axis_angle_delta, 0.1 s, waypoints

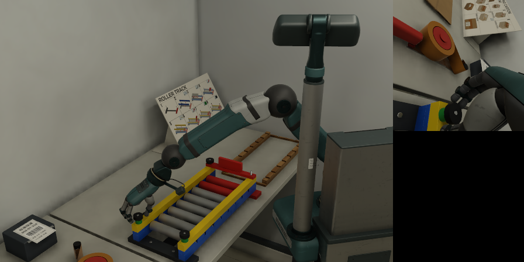R 115 650 104, 26 7 -96, -26 97 0, 38, tips 15 20 124, 24 74 126, 6 73 125. Base. Camera -1142 654 955, 90 -14 -41, -17 -99 -2

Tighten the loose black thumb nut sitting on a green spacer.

position: 0.0 0.0 0.1; rotation: 0.17 0.40 -0.90 0.5; gripper: 3.2; thumb: 0.0 0.5 0.0; index: 0.0 -0.7 0.0; middle: 0.0 -0.5 0.0
base: 0.0 0.0 0.0
